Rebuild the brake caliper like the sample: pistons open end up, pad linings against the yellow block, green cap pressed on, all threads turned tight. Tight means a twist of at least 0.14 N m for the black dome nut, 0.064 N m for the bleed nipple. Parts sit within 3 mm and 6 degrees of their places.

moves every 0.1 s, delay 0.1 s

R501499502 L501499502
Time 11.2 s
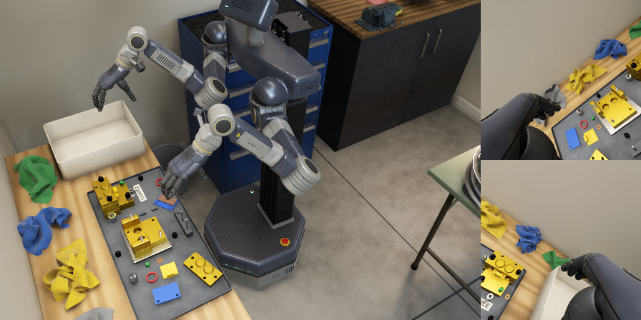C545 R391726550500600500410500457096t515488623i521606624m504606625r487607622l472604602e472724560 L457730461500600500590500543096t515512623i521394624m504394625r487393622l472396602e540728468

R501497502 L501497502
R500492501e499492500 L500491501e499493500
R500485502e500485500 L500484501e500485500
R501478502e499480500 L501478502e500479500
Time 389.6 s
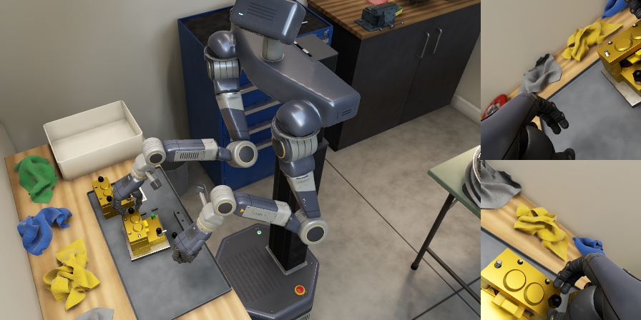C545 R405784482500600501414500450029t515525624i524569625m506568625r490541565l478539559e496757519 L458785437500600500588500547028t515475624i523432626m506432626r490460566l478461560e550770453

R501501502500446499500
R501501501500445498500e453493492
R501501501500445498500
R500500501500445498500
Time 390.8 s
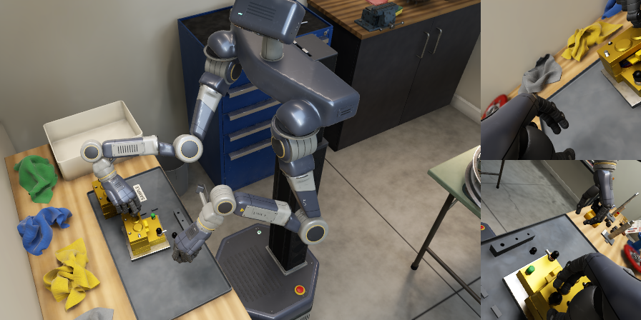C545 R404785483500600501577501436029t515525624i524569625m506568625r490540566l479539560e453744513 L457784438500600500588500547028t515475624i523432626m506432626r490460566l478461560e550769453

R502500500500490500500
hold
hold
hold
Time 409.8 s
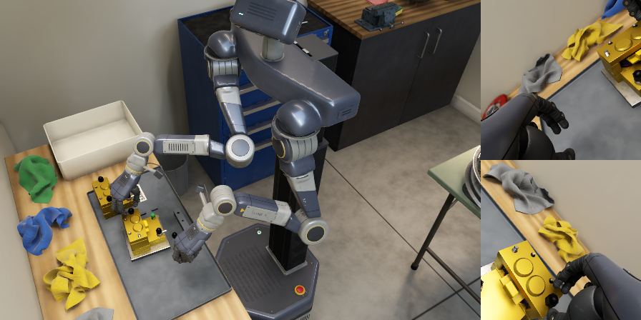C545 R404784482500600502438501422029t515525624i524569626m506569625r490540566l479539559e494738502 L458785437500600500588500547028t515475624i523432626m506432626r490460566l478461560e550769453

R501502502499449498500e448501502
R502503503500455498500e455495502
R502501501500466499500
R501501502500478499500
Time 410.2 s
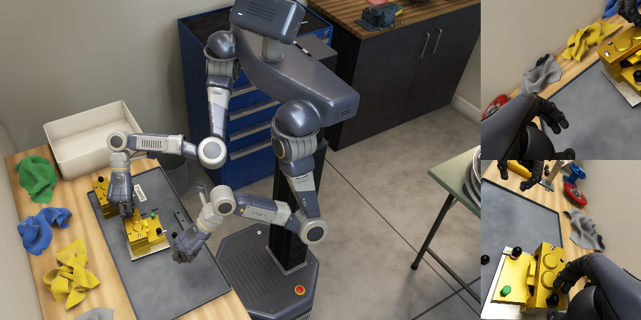C545 R404785482500600501510501400029t515525624i524569626m506569625r490540566l479539559e473739503 L457784438500600500588500547028t515475624i523432626m506432626r490460566l478461560e550769453

R501501502500489499500
hold
Ri500499499
hold
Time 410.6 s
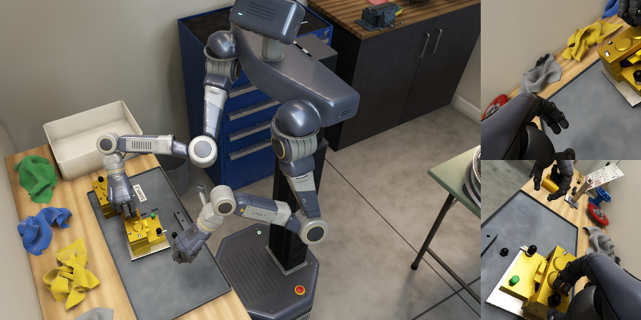C545 R404785482500600501530501405029t515525624i524569626m506569625r490540566l479539559e468740504 L458785437500600500588500547028t515475624i523432626m506432626r490460566l478461560e550769453

Rt500504500i500494500m500496500
Ri500496500
Ri500496500m500495500
R501499501500501500500t500503500i500495500m501495500
R501499501500502500500t500503500m501495500
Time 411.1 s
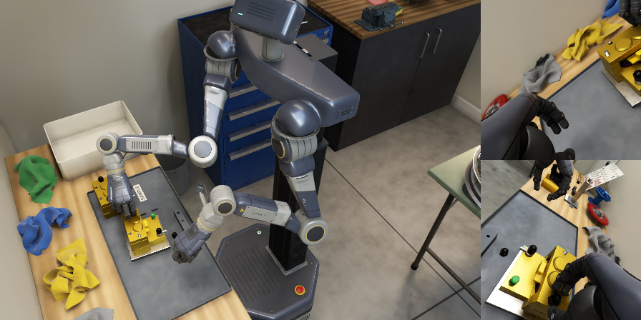C545 R404785482500600501530501405021t515529624i524564625m506565625r490540566l479539559e468740504 L458785437500600500588500547028t515475624i523432626m506432626r490460566l478461560e550769453

R500500501500504501500t500503500i500495500m500495500
R500500501500505501500t500503500i500494500m500495500
R501500501500508500500t500503500i500499500m500495500
R501500501499514500500t500501500i499498499m500499500e511498496
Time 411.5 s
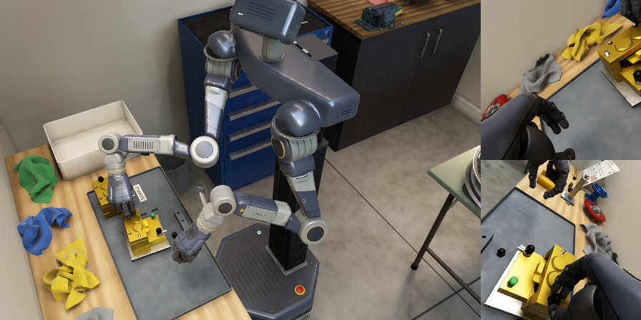C545 R404785482500600501525501403013t515531624i524560626m506559625r490540566l479539559e469740504 L458785437500600500588500547028t515475624i523432626m506432626r490460566l478461560e550769453

R500500502499523500500t501507498i499496498m500498498r500500499l500500499
R500500502500532500500t502512496i498493497m499496497r500500497l500500497
R501500501500543501500l501500497e542496495
R501499501500552501500i499493498r500500497
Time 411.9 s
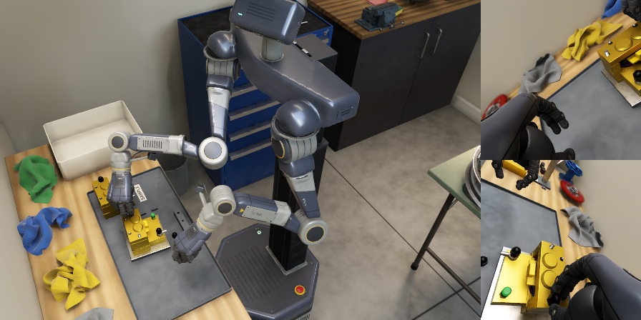C545 R404785482500600501491501400010t514533624i524559625m506557624r490540565l479539558e478740502 L457785438500600500588500547028t515475624i523432626m506432626r490460566l478461560e550770453

R501499501500554501500t503512497m500497499r500500497l501501498e551485496
R500499501500553501500t503514496i499491497m500495498l500500498
R500499500500546501500t504515495i498490497r500500497l500500498
R500500500500538501500r500500497l500500498
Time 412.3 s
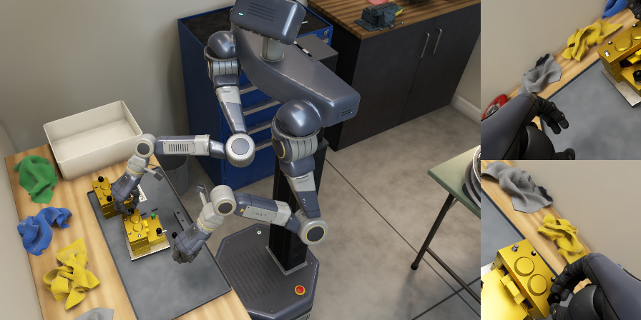C545 R404786482501600501422501438009t514534624i525559625m506556624r491540561l479540555e499733500 L458784437500600500588500547028t515475624i523432626m506432626r490460566l478461560e550770453

R500500500500535500500t504516495i497490497m500495498l500501498
R500500500501535500500r500501497l500501498e507476493
R500500499501534501500
R500500499500534501500
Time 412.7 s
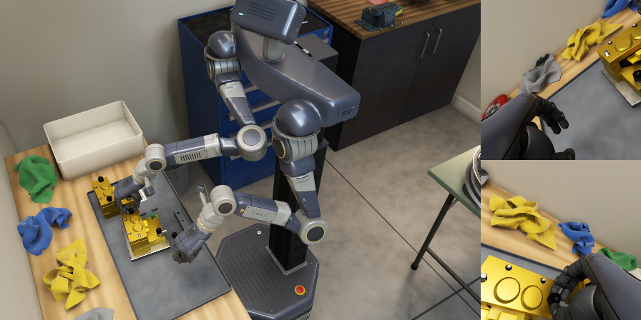C545 R405786483501600501401501490009t514533624i524558626m506556624r491540558l479540553e506723498 L458785438500600500588500547028t515475624i523432626m506432626r490460566l478461560e550769453

R500500500500536500500r499501499l500501499e490504498
R499501500500540500500e481500494
R499501500500543500500
R499501500500549500500t506516495r500502499l500501499e460496491
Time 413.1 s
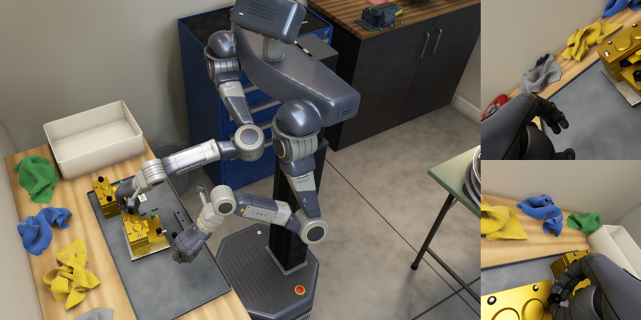C545 R405786483500600500410500544009t513533624i524558626m506556624r490541557l478541552e503724497 L458785438500600500588500547028t515475624i523432626m506432626r490460566l478461560e550770453

R499501500500554500500
R499501500500552500500
R499501501500546500500e443488497
R498501501500535500500
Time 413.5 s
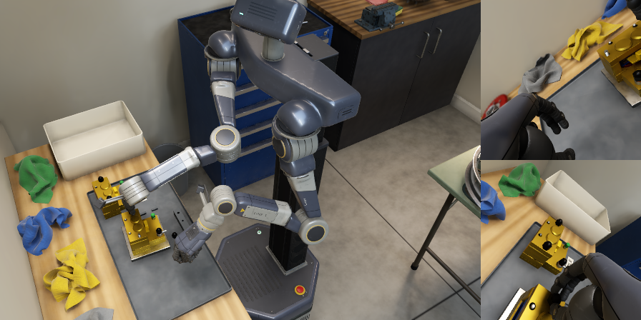C545 R405786482499600501466499594009t513533624i524558626m506556624r490543556l478542551e483721494 L458785437500600500588500547028t515475624i523432626m506432626r490460566l478461560e550769453

R498501501500525499500
R498501501499514499500
hold
hold
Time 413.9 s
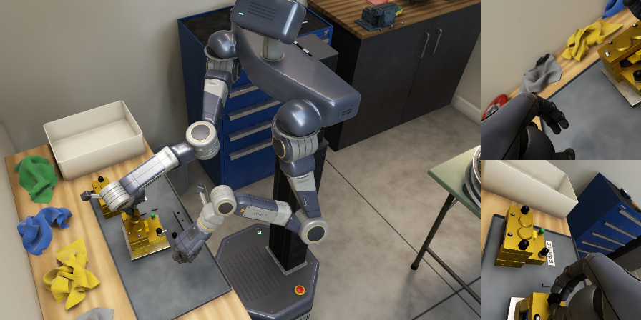C545 R405786482500600501506499600009t513534624i524558626m506556624r490543556l478542551e469718494 L458785437500600500588500547028t515475624i523432626m506432626r490460566l478461560e550769453

R498501502500498500500t505513496i499492497m500496499
R498500502500495500500t502505499i499497499m500499500
R498499501500490500500t500499500i500501500m500501500
R498498501500484499500t500498500i500502500m500502500
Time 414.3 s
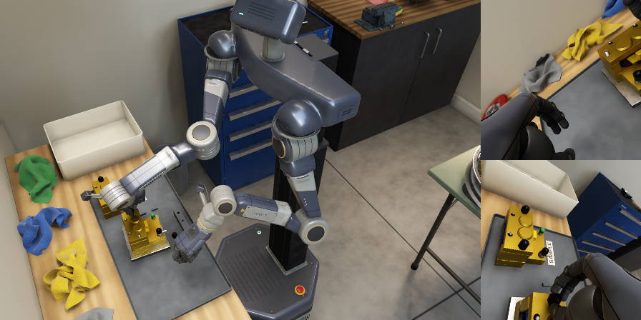C545 R405786482500600501503499600009t514533624i524559626m506556625r490543556l478542551e470718494 L458785437500600500588500547028t515475624i523432626m506432626r490460566l478461560e550769453

R498497502500476499500t500497500i500503500m500503500e526501497
R499496501500467500500t500496500i500503500m500504500
R500496500500456500500t501492500i500508500m500509500r500499502l500499501
R501497501500447500500t501495500m500510499r500498506l501498505e553511507
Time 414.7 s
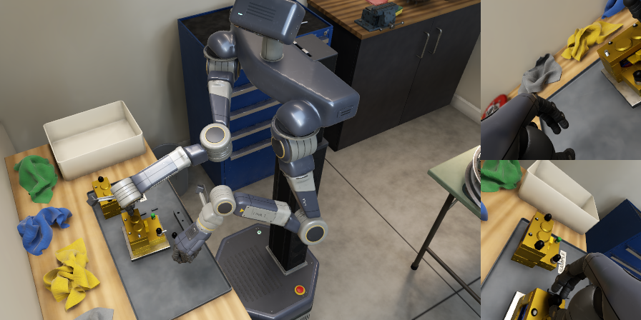C545 R404785482500600500468500595016t513530624i524562626m506561625r490543556l478542551e482720493 L457785437500600500588500547028t515475624i523432626m506432626r490460566l478461560e550770453

R501498502500446500500m500507500r500499505l500498504
R501498502500448500500t501500500m500502500r500499503l501498506e536495506
R500499502501456500500r500498504e523484501
R500500501501464500500l501499504
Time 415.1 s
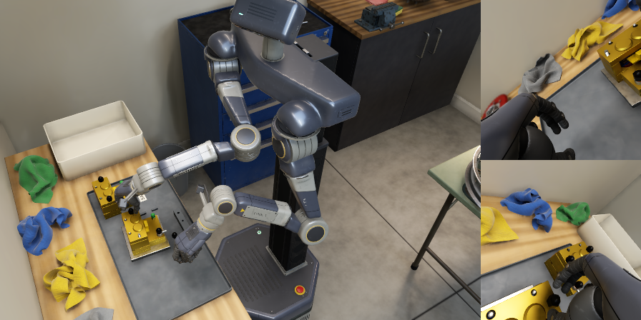C545 R405784482501600500409501543029t514525624i524568626m506569625r490541561l478540555e503721496 L458784437500600500588500547028t515475624i523432626m506432626r490460566l478461560e550770453

R500500500500468500500l500500502
R500500501500469500500r500500502e500492498
R501500503500469500500l500500501e497504500
R501499503500468500500r500501501
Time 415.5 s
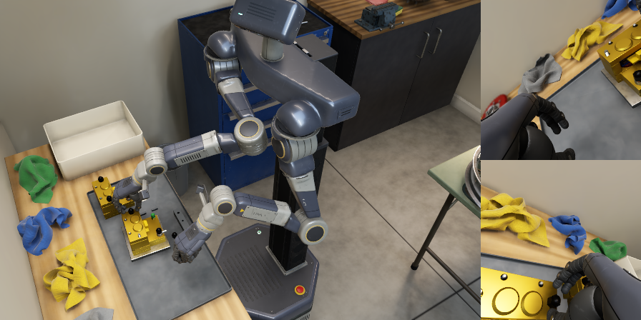C545 R404784482501600501400501492029t515525624i524569626m506568625r490539564l479539559e505715495 L458785437500600500588500547028t515475624i523432626m506432626r490460566l478461560e550770453

R500499501500468500500r500501501
R500500500500464500500
R500500500500456500500
R500499500499450499500e459524502
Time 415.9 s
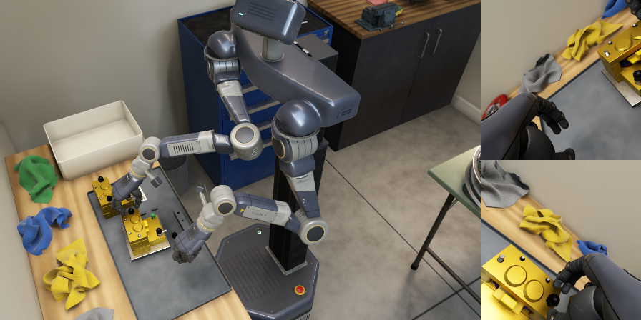C545 R405784482500600502417501445029t515525624i524569626m506568625r490540566l479539560e501722496 L458785437500600500588500547028t515475624i523432626m506432626r490460566l478461560e550770453

R501500500499446499500e449516501
R501501501499446499500 Le499500498
R501501502500450499500
R501502502500457499500
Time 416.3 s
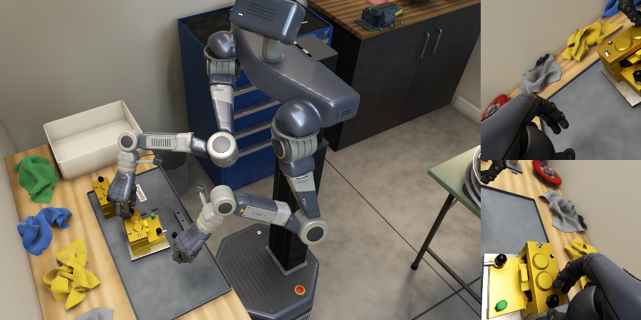C545 R404784482499600501481501402029t515525624i524569626m506568625r490540566l479539560e481731497 L457785438500600500588500547028t515475624i523432626m506432626r490460566l478461560e550770453

R502502502500469499500e469503507
R501501502500480499500
R501501501
R501501501500498500500
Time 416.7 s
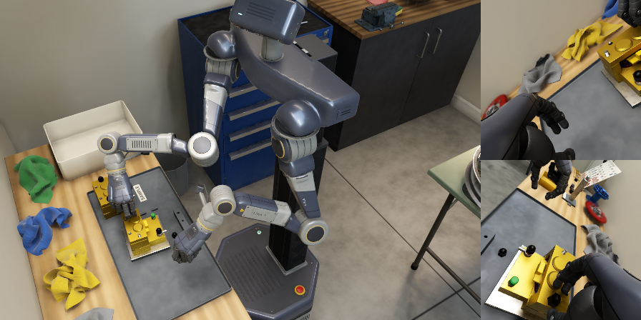C545 R404785482500600501530501405029t515525624i524569626m506568625r490540566l479539560e468733500 L457784438500600500588500547028t515475624i523432626m506432626r490460566l478461560e550769453

hold
hold
Rt500504501i500494500m500496501
hold
Rt500504500i500493499m500496500
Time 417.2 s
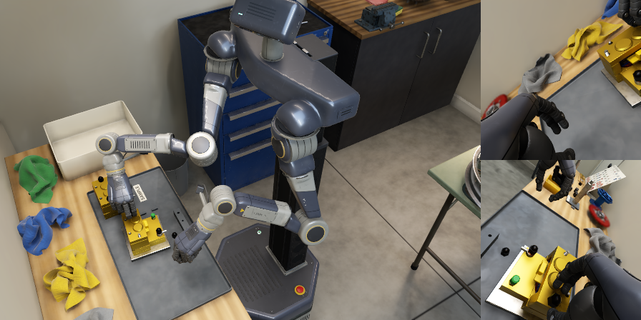C545 R405785482500600501532501405025t515527625i524567626m506567625r490540566l479539560e467733500 L458785437500600500588500547028t515475624i523432626m506432626r490460566l478461560e550769453

Rt500506500i500493500m500494500
Rt500506500i500494500m500494500
Rt500505500i500495500
Rt500501499i500500499m500494499
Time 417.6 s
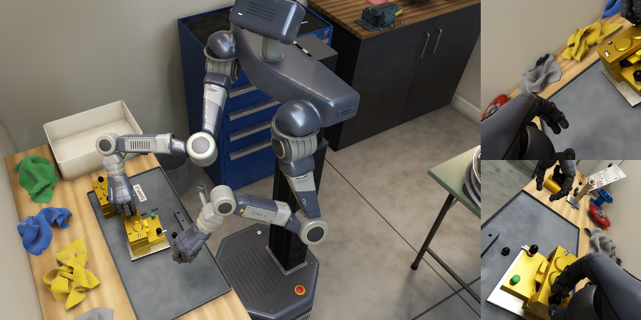C545 R405785482500600501532501405013t515532625i524560626m506561626r490540566l479539560e467733501 L457785437500600500588500547028t515475624i523432626m506432626r490460566l478461560e550769453

Rt501508497i499495498m500496498
Rt502517494i498491497m500493496r500500497l501500498
Rt502520494i498489497m500493496
R501498501500502500500t502518494l501500497
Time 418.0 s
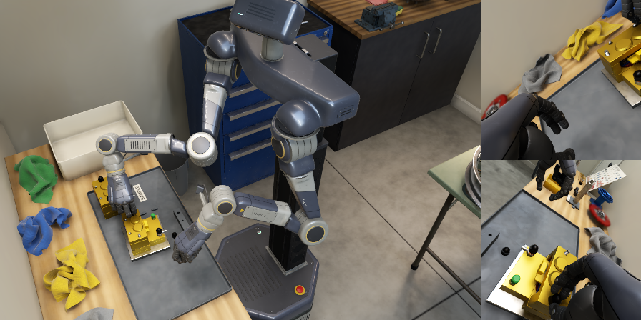C545 R405786482500600501532501405010t515533624i524558626m506559625r490540565l479539559e468733501 L457785437500600500588500547028t515475624i523432626m506432626r490460566l478461560e550769453

R501499501500507500500r500500497l501500497
R501499501499514500500
R500499501499523500500r500500497l500500497e518496494
R500499501500531500500
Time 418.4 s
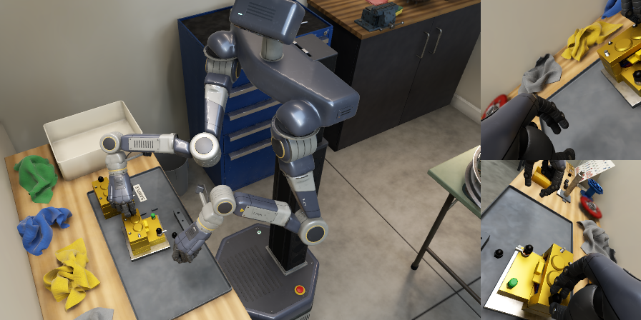C545 R405786482500600500516500401010t514534624i525558626m506559625r491540561l480539556e470734500 L457785438500600500588500547028t515475624i523432626m506432626r490460566l478461560e550769453

R500499500500539501500m499492497r500500497l500500498e536493493
R500499500500544501500l500501498
R500500501500546501500t503519493i497490496m500492496r499501498e544487496
R500500501500546501500t503522492i497488495m500492496r499501498
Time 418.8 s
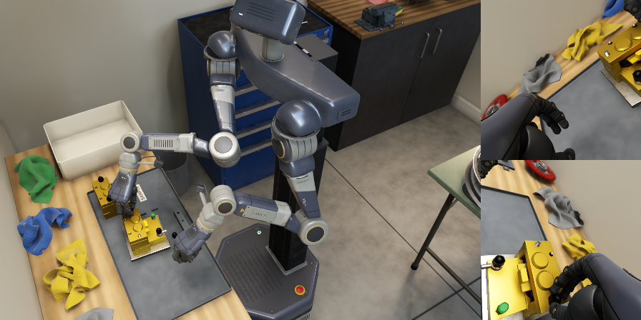C545 R405786482500600500456501410009t515534624i525558626m505558625r491540558l479540553e485731497 L458784438500600500588500547028t515475624i523432626m506432626r490460566l478461560e550770453

R500500501500546501500t504524491i497487495m500491496l500501499
R500500501500544500500r500501499e528472496
R500500502501537500500l500501499
R499501501501531500500i496487495r500502499l500501499
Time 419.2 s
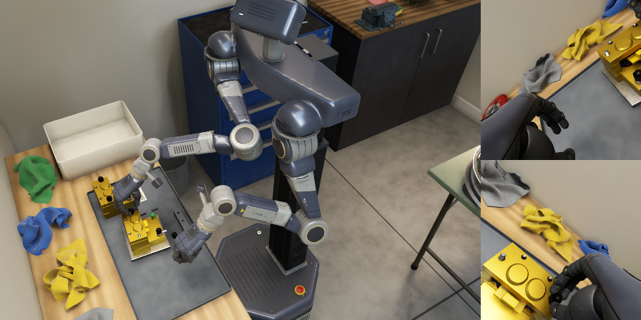C545 R405786482501600500410501457008t514535624i525557626m506558625r490541557l478541552e502721496 L458785437500600500588500547028t515475624i523432626m506432626r490460566l478461560e550770453

R499501501500530501500t504517494i496490496m500493496
R499500501500529501500t505518493
R499501501500529500500t505521492i496488495m500492496
R499501502500528500500t506524491i496486495m500490496
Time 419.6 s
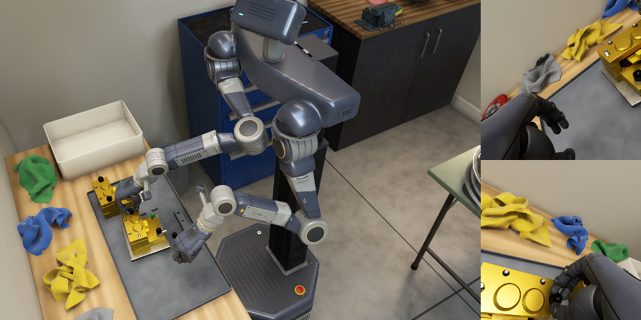C545 R405786482500600501400500501009t513534624i524558626m506558625r490543556l478542551e505714495 L458785437500600500588500547028t515475624i523432626m506432626r490460566l478461560e550770453

R499500502500524500500i497487495m500491496
R499500503500518500500e495508501
R499501503500510500500t509524491
R499500503500503500500
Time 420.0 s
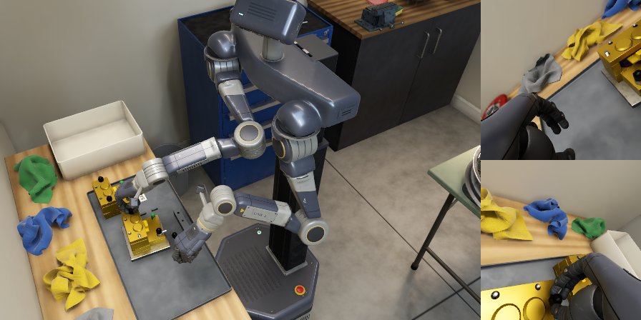C545 R405786482500600501405500531008t511534624i525557625m506558625r490543556l478542551e504719496 L458785437500600500588500547028t515475624i523432626m506432626r490460566l478461560e550769453

hold
Rt511524491
R499500502500502500500t511528488i496486494m499490495
R500500502500506500500i496485494
R500501501500512499500t511529488m499490495
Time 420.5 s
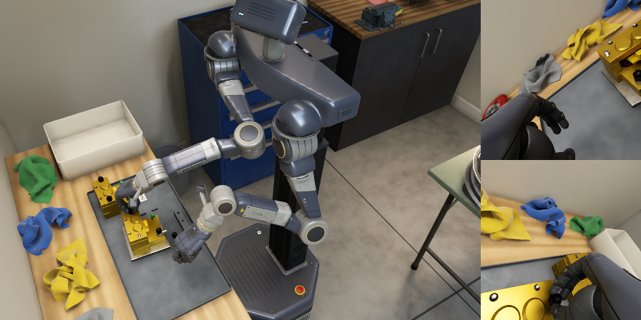C545 R405786482499600501406499533008t512534624i524557625m506557624r490543556l478542551e504720496 L458785437500600500588500547028t515475624i523432626m506432626r490460566l478461560e550769453

R499501502500519499500
R499500502499523500500e483502496
R499501502500521500500
R499501502500515500500t513528488
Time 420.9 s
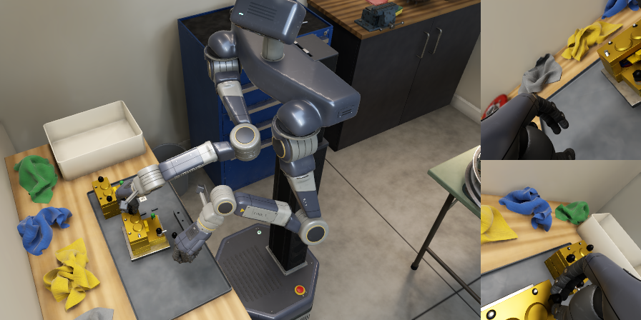C545 R405786482500600501417499556008t511535624i524557626m506557624r490543556l478542551e500721495 L458785437500600500588500547028t515475624i523432626m506432626r490460566l478461560e550769453

R500500502500508500500
Rt516528488
hold
hold
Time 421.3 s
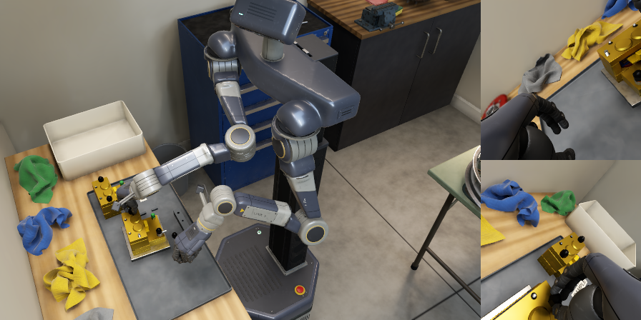C545 R405786482499600501425499567007t510535624i524556625m506558624r490543556l478542551e497721495 L458785437500600500588500547028t515475624i523432626m506432626r490460566l478461560e550769453

R500501502500506499500t516529487i497485493m499489495
R499501502500511499500
R499500502499515500500
R499500502499516500500t517529487
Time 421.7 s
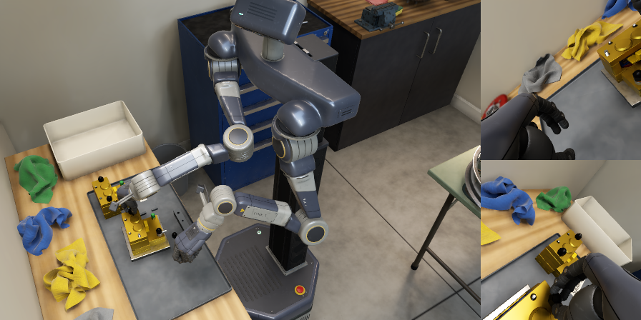C545 R405786482500600501431499572007t510535624i525556625m505557624r490543556l478542551e495721494 L458784438500600500588500547028t515475624i523432626m506432626r490460566l478461560e550769453

R499500502500510500500e487496497
R498500502500504500500t518528487i495483493m501492496
hold
Ri494482491m500495497
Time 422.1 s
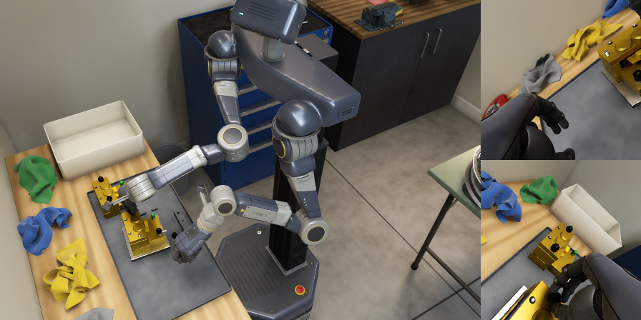C545 R405786482499600501442499582004t511536623i526557625m505554623r490543556l478542551e492720494 L458785437500600500588500547028t515475624i523432626m506432626r490460566l478461560e550769453

R497500501t513521492i495486494m500496498
Rt505507498i498495498m500499499
Rt500499500i502499500m500501500
Rt500498500i501501500m500502500
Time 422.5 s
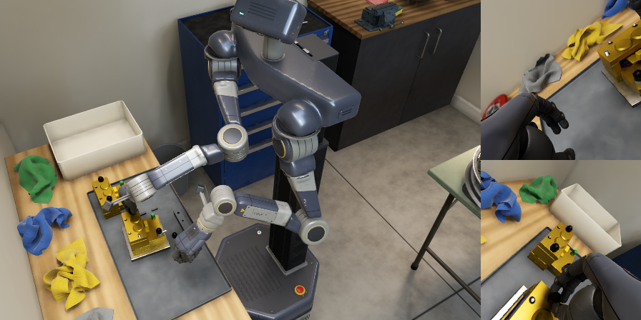C545 R405786482499600501442499582006t511536623i525558626m505554623r490543556l478542551e491720494 L458785437500600500588500547028t515475624i523432626m506432626r490460566l478461560e550769453

Rt501497500i501503500m500504500
Rt501497500i500505500m500505501
Rt504491500i499510500m501513502r500499502l500499504
R500500501500500499500t506491501i498508500m501514502r500498506l500499503
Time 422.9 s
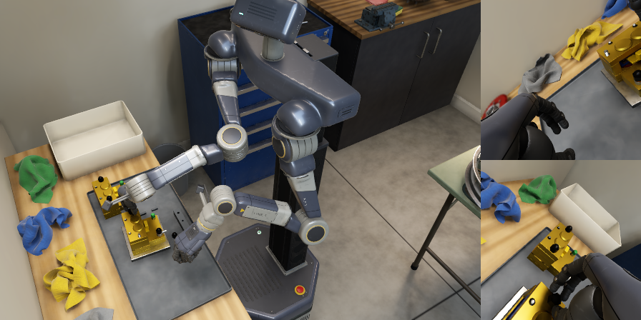C545 R405786483499600501443499582013t509531624i527561626m505558623r490543556l478542551e491720494 L458785438500600500588500547028t515475624i523432626m506432626r490460566l478461560e550769453

Rt507491501m501510501r500499505l501498506
Rt508492501m500503500r500499503l501499503
R501500499499499500500t508492501i499500500m500499500r500500502l500500503
R501501499499495500500t507492501r500500502l500500502
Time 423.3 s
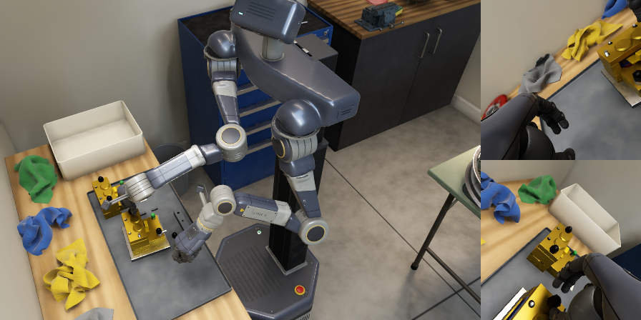C545 R404786483500600501443499582027t513527623i525569626m506570625r490541561l479540556e491720494 L458784438500600500588500547028t515475624i523432626m506432626r490460566l478461560e550769453

R501501499500489499500r500500502
R502501500500480499500t501492502r500500502
R503501500500471499500r500500502l501500501e524501504
R502501502500465499500t498495501r500500502
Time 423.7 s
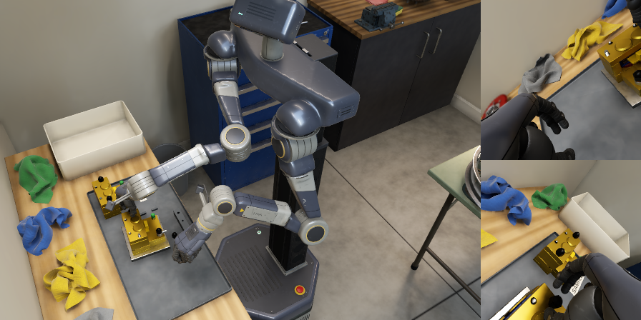C545 R404786482499600500429499571031t520523624i524568626m506569625r490541564l478540558e495721494 L457785437500600500588500547028t515475624i523432626m506432626r490460566l478461560e550769453

R502502502501462499500t496497501
R501502503501468500500t495499501r500499501l500500501e515492502
R501502503501478500500t495501500
R501502502500488500500t496504500
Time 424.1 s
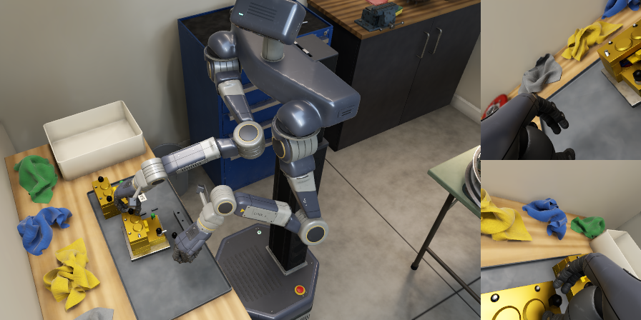C545 R404786482500600501404500527035t518519625i524568626m506569625r490541566l479540559e504718495 L458784437500600500588500547028t515475624i523432626m506432626r490460566l478461560e550769453

Rt499505499
Rt500504499
Rt500503499
Rt500505500i500495500m500496500
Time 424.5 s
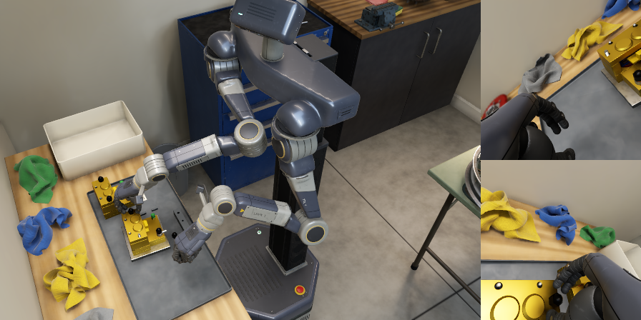C545 R405786482500600501401500517030t515524624i524568626m506569625r490540566l479540560e505717495 L458785437500600500588500547028t515475624i523432626m506432626r490460566l478461560e550769453

Ri500494500m500495500
Rt500504500i500494500
Rt500505500i500494500m500495500
Rt500505500i500494500m500495500
